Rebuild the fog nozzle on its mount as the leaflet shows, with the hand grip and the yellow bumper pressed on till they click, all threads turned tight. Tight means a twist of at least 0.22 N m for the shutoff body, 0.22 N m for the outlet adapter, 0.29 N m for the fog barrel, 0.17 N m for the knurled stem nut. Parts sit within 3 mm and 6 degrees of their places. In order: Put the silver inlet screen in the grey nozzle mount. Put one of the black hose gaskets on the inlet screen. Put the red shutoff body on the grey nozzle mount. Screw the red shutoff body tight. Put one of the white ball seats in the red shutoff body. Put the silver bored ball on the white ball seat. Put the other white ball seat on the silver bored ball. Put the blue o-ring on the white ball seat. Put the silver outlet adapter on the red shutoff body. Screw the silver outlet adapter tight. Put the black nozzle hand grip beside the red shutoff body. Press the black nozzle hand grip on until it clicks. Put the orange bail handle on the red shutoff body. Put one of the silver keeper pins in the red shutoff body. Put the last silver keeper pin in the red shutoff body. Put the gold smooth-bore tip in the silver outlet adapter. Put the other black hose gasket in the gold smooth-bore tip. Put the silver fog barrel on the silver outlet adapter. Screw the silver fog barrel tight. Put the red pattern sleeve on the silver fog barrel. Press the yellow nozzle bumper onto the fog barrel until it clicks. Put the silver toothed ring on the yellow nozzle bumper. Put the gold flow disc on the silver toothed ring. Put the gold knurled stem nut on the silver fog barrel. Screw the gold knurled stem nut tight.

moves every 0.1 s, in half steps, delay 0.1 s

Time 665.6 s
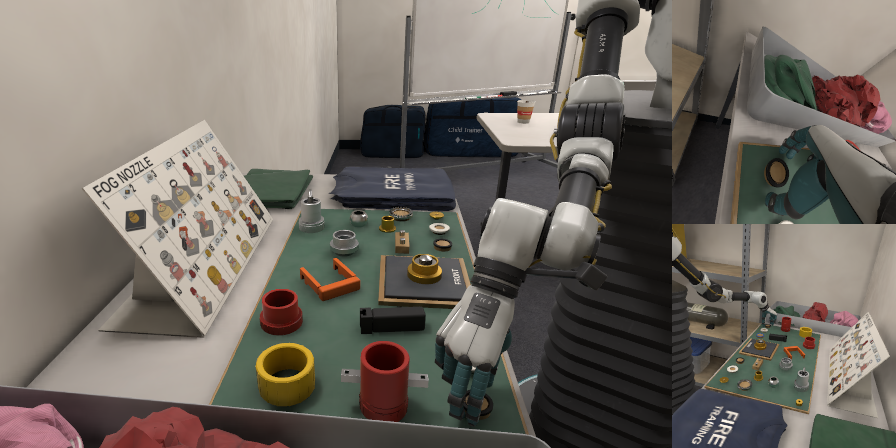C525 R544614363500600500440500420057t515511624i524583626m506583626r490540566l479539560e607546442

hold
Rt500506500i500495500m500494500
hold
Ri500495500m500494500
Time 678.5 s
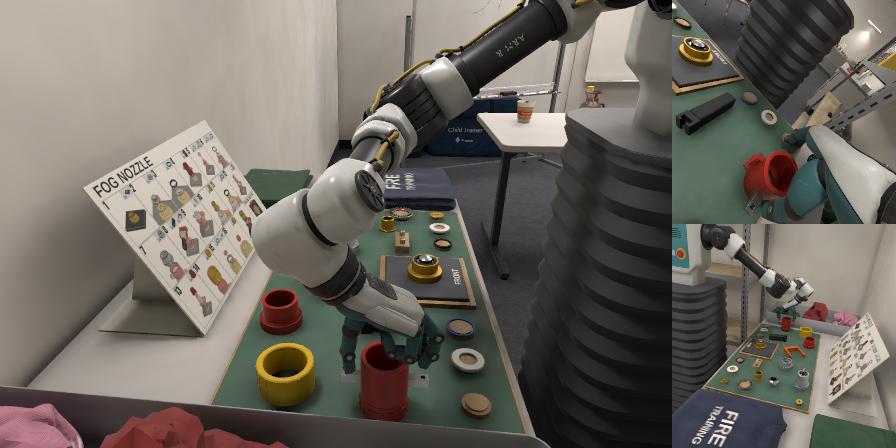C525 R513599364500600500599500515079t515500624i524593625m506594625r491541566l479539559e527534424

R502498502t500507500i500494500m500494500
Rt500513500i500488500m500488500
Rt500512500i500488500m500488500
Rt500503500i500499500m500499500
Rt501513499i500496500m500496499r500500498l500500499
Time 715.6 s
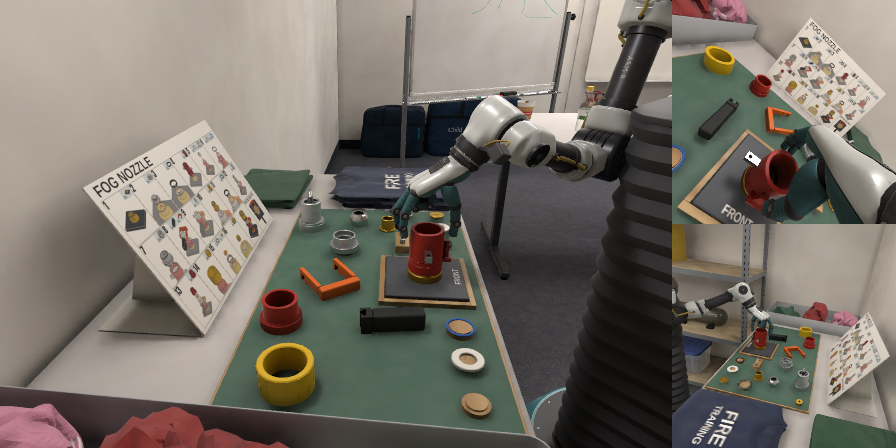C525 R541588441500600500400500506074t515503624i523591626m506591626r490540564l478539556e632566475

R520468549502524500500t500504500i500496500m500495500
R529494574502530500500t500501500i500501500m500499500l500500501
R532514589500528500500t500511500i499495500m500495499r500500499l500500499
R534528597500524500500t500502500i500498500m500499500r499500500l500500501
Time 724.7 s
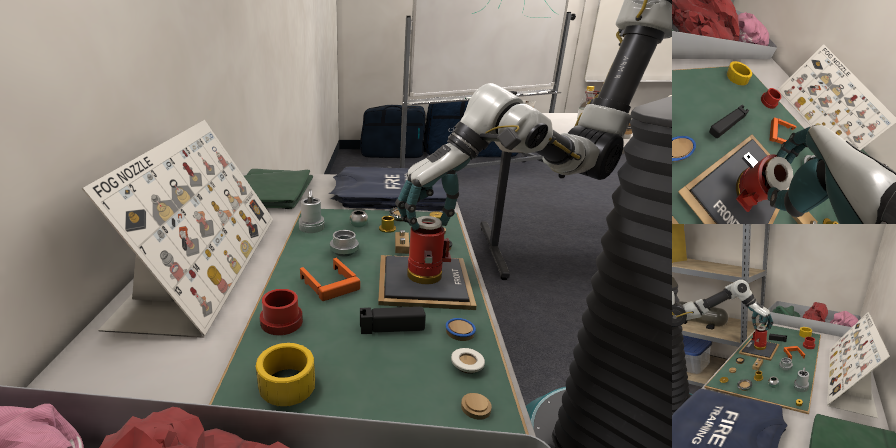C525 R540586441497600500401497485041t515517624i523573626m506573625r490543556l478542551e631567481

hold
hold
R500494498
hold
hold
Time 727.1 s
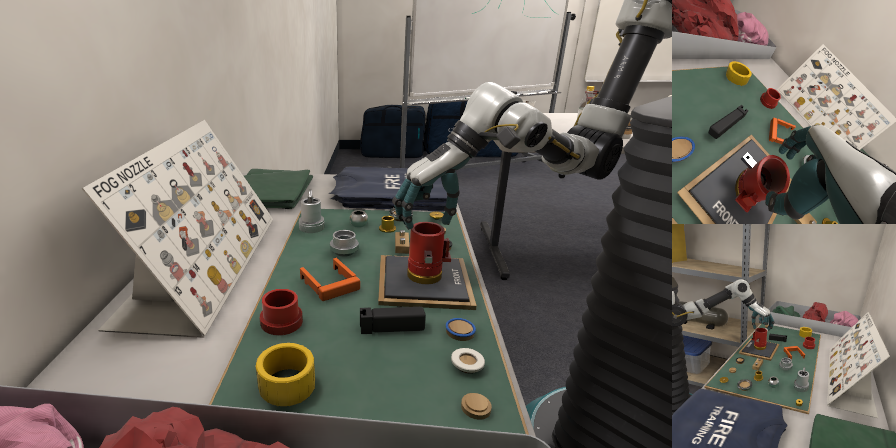C525 R539584442497600500401497487056t515512624i524582626m506582625r490541565l479539559e630566482

R472488574500512498500
R463506594500512498500t500497500m500503500
R459518604500510498500
R459524606500508500500
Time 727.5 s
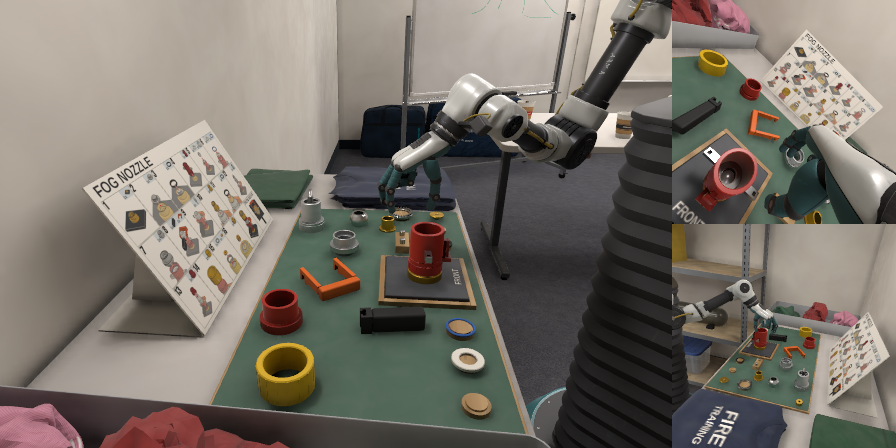C525 R532585460499600500400499495062t515508624i524585626m506586625r490540566l479539559e622563501

R459526604500508500500
R460530602502508500500
R460532600502508500500
R460536602500508500500
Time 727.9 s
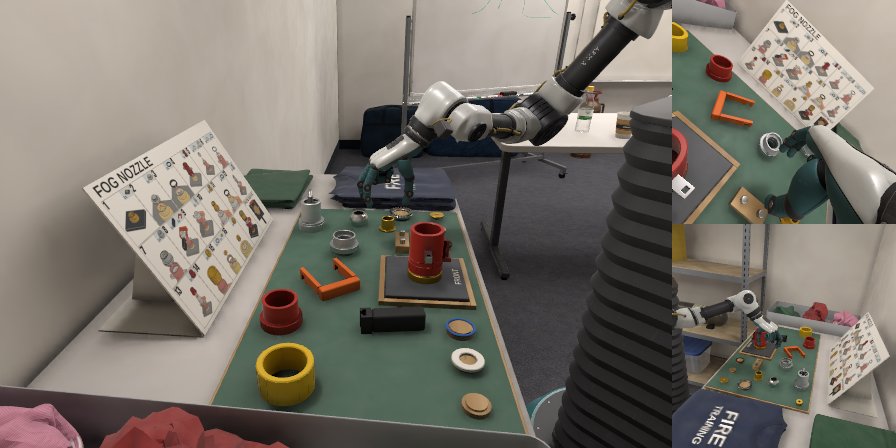C525 R523591481499600501400499501062t515508624i524585626m506586625r490540566l479539559e617554522

R460538602500508500500
R461538598500510500500
R462538590500510500500
R470536575500510500500
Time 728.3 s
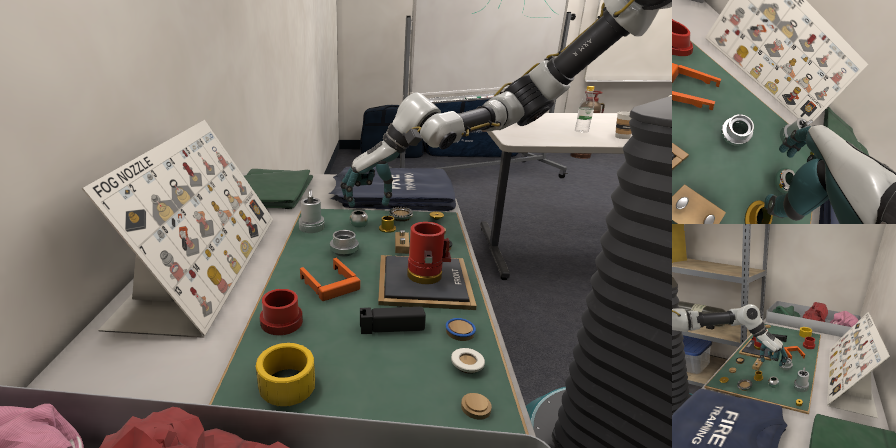C525 R515600502500600500400500507062t515508624i524585626m506586625r490540566l479539559e614547532

R478532555502510500500
R489522532502508500500
R497510512
R500500500500502500500
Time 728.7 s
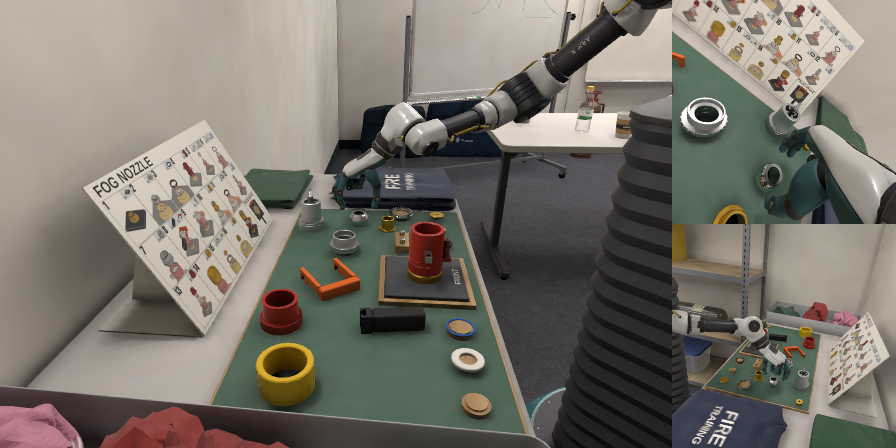C525 R511605510500600500401500512062t515508624i524585626m506586625r490540566l479539559e613546531

hold
R502496498
R502506498
R503524497
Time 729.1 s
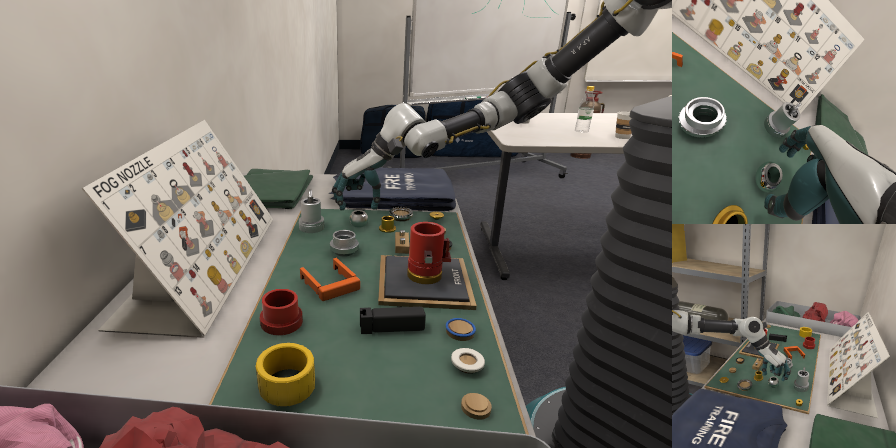C525 R511606510500600500401500513062t515508624i524585626m506586625r490540566l479539559e613547531

R503536495
R503536497
R500522498
R502508498
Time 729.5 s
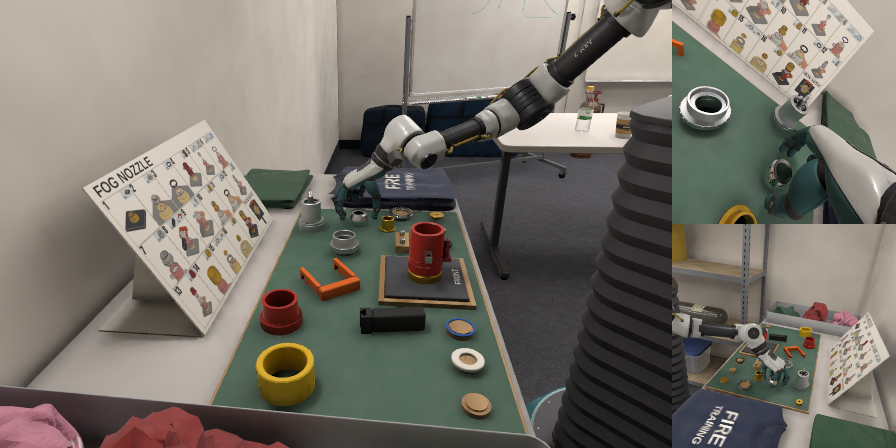C525 R511613509501600500401501513062t515508624i524585626m506586625r490540566l479539559e613550526

hold
hold
Rt500506500i500496500m500495500
hold
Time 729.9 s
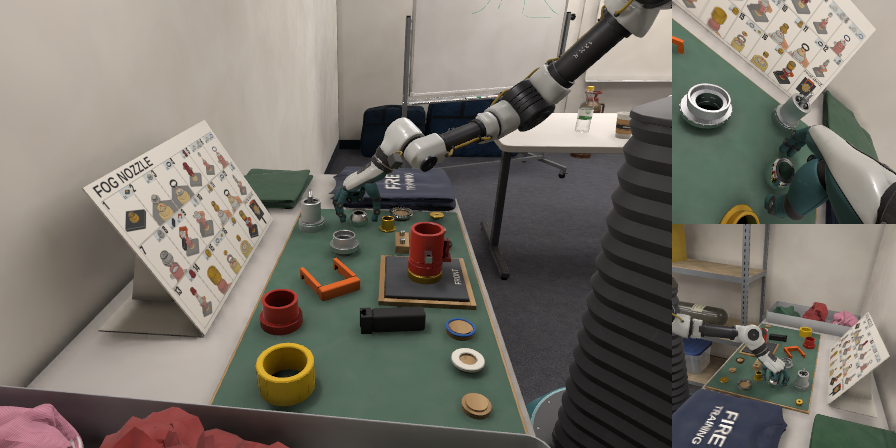C525 R512613509500600500401500513061t515509624i524585626m506585625r490540566l479539559e613550526

Ri500496500m500495500
Rt500504500i500495500m500495500
Rt500504500i500495500m500495500
Rt500504500i500495500m500495500
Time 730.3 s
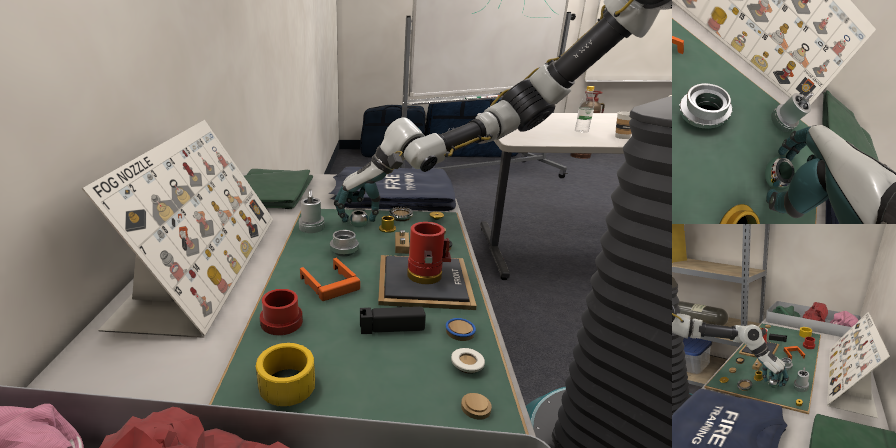C525 R512613509500600500401500513047t515516624i524578626m506578625r490540566l479539559e613550526

Rt500504500i500494500m500495500
Rt500504500i500494500m500495500
Rt500499500i500494500m500498500
Rt500504499i500498499
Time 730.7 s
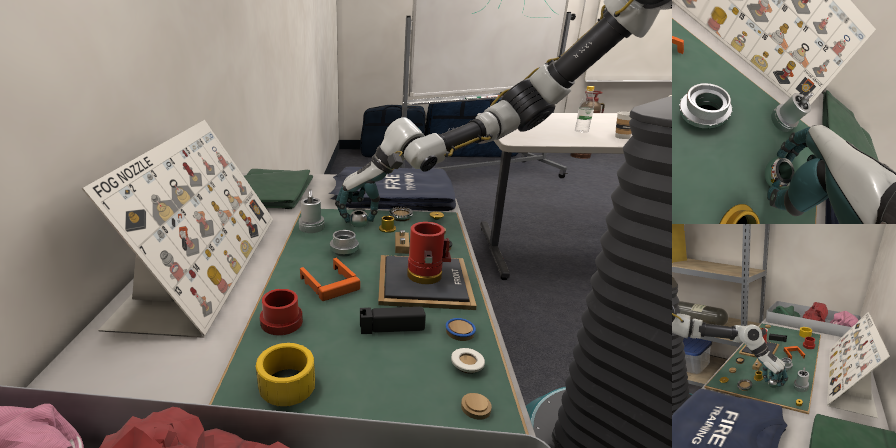C525 R512613509500600500401500513041t515517625i524573626m506574625r490540566l479539559e613550526

Rt501511498i499496499m500497499r500500498l500501498
Rt501518497i499494499m500493498r500500497l501500497
Rt501518497i499492499l501501497
Rt501515498m500492498r500500497l501501497
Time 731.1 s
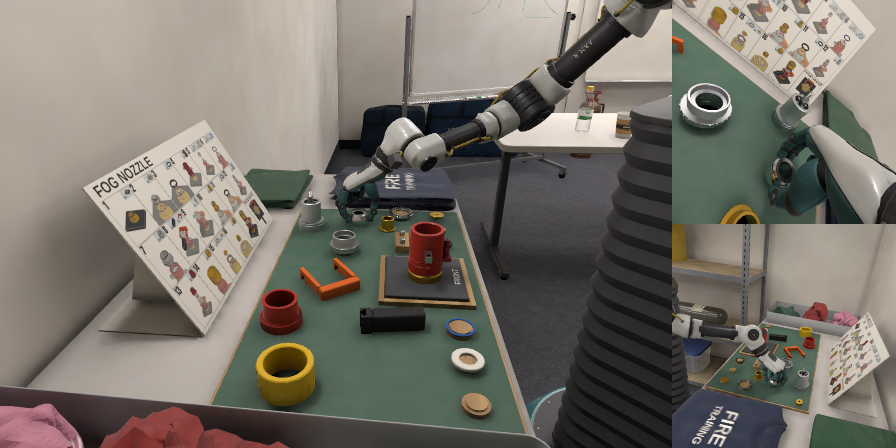C525 R512613509500600500401500513039t515519624i524573626m506574625r490540563l479539557e613550526

Rt501511498i499493498m500493498r500500497
Rl500500498
Rt501512498r500500497l500500498
R503490497500496500500i499494499l500500498
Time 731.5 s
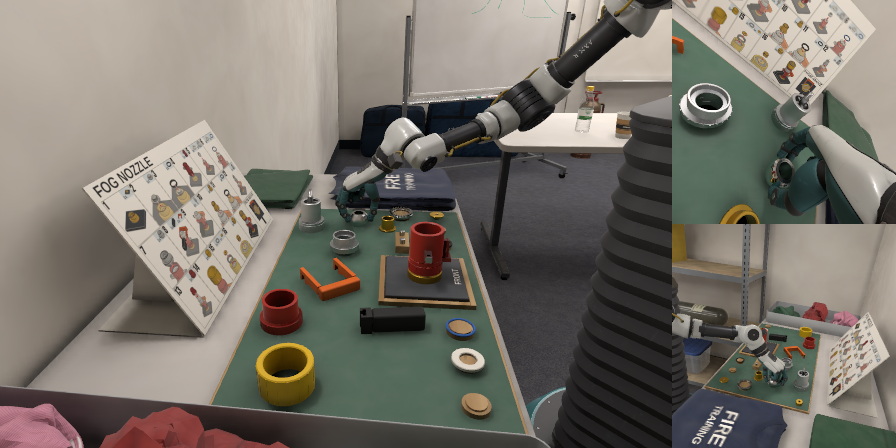C525 R512613509500600500401500513039t515518624i524572625m506573625r490540560l479540554e613550526

R504476493500490500500
R511462478500482500500r500501498l500501498
R520452453500476500500
R531448431500472500500t501514498
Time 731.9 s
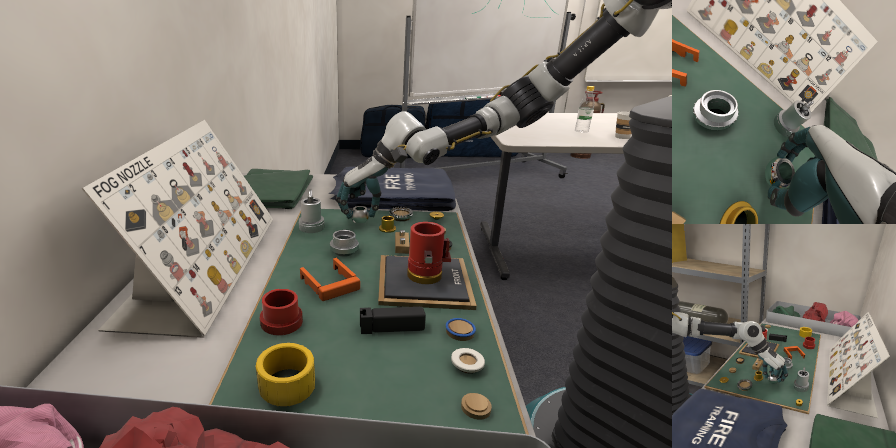C525 R514608505500600500400500501039t515519624i524572625m506573625r491541557l478541552e614548530

R536442416500472500500t502516497i499493499r499501499l500501499
R540442406500474500500t502517497i499492499m499492498
R539444404500476500500t502518497i499491499r499501499
R539446404498478500500i499491498r500502499
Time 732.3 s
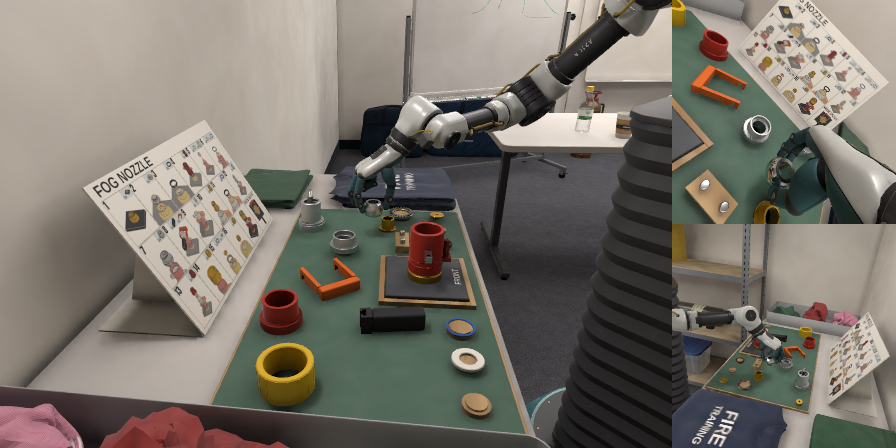C525 R521597487500600501401500483039t515519624i523573626m506573625r490542556l478542551e616549530

R539446404498478500500
R539448404500478500500
R541450402500478500500
R541454402500478500500
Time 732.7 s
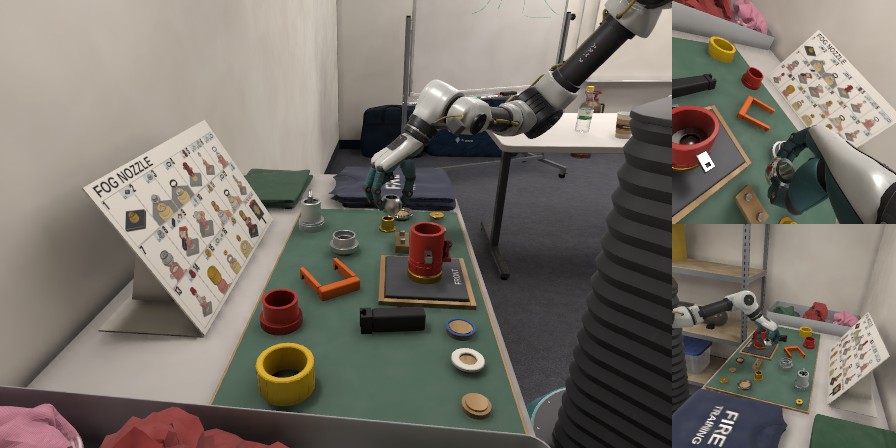C525 R529587468499600500405500468038t515519624i523572625m506573625r490543556l478542551e618556519

R542456401500476500500
R539462404500474498500
R538470410500472498500
R532486425500470500500
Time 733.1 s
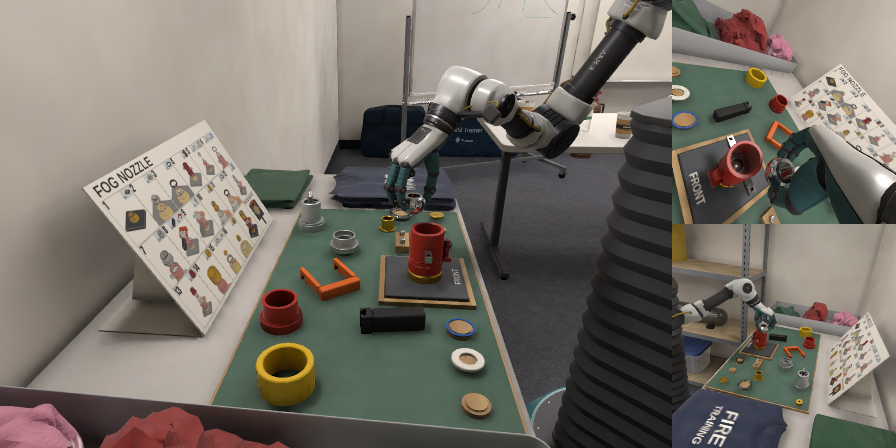C525 R537579448500600501413500451038t515519624i523572625m506573625r490543556l478542551e620562500

R524504444498470500500t500517496
R515510466498476500500
R507506487
hold
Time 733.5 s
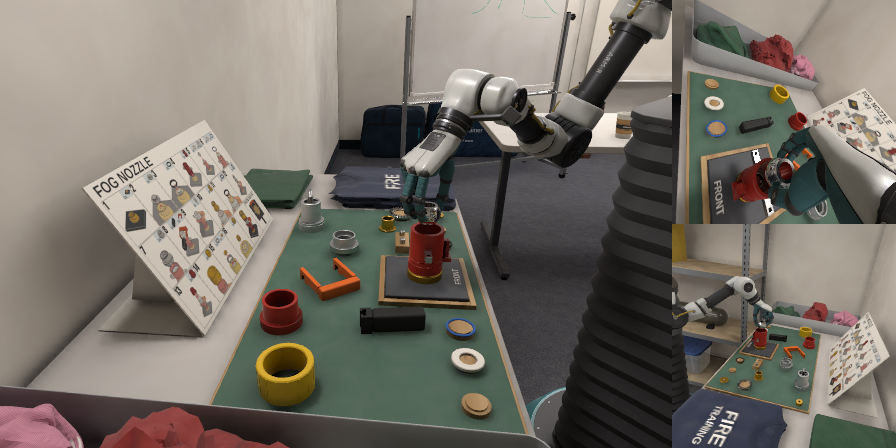C525 R540581440500600500422500438038t514519624i523572625m506573625r490543556l478542551e621563494

R502498500500500500500
R504496499
R504502499
R504514499
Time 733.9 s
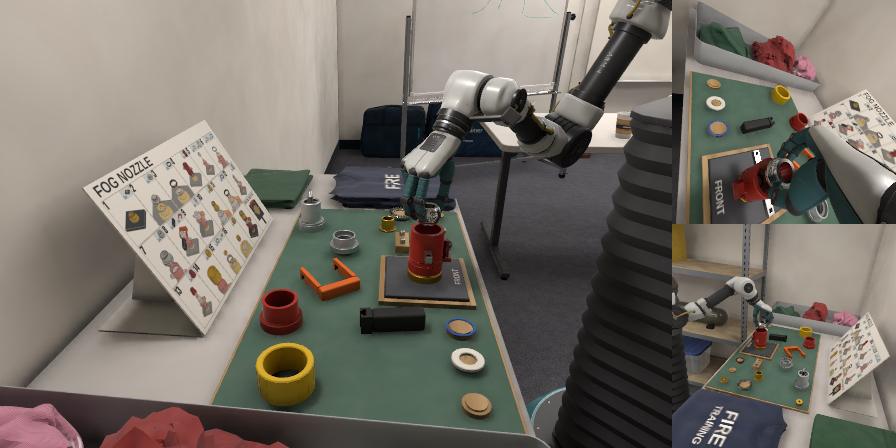C525 R540581440500600500422500438038t514519624i523572625m506573625r490543556l478542551e621563494

R502522500
R502522500
R502514500
hold
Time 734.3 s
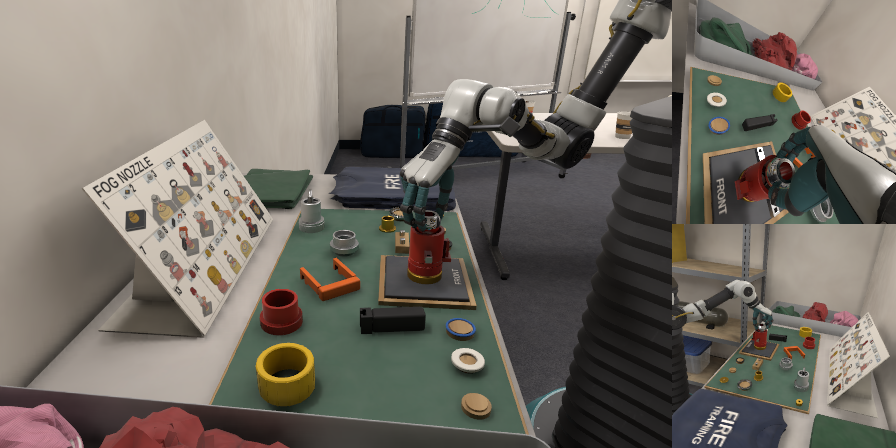C525 R540586441500600500422500438038t514519624i523572625m506573625r490543556l478542551e623564495

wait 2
Rt501509499i500496499m500496499
Rt499500500i500499500m500499500
Rt500498500i500502500m500502500
Rt500496500i500504500m500504500
